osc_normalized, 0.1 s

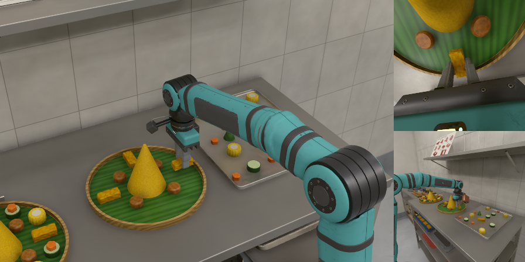R 706 146 52, 0 -1 -100, 99 14 0, 24. Base. Camera -423 566 1023, 75 -31 -58, -37 -93 2

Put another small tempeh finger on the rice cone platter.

[-0.001, 0.002, -0.027, 0.000, 0.000, 0.000, 0.59, 0.000, 0.000, 0.000]
